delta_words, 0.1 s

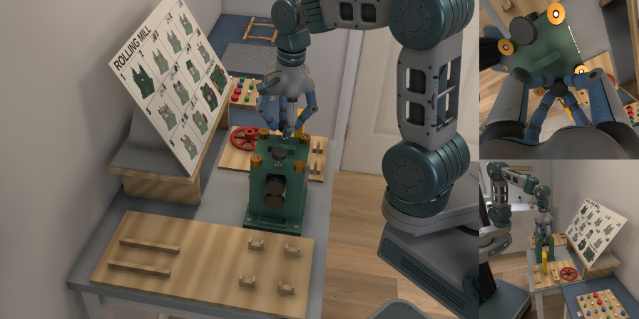R 107 652 923, -1 100 -1, -9 1 100, 30, tips 0 -25 156, 24 0 156, 0 23 156, -24 0 157. Base. Camera 849, 0 63 77, 100 0 0

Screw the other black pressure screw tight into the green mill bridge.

R right 1 up 1 away 2 cw 31 close 15t500504498i490500496m500491496r511500495 B500500500
